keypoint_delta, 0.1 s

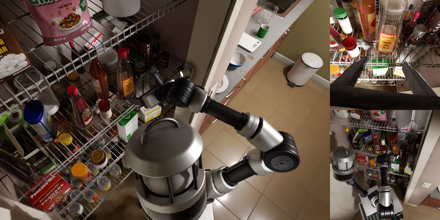R -36 713 532, -46 73 51, 74 0 67, 94. Camera 1248, 7 84 54, 100 -8 0

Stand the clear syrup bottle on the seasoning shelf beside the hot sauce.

done
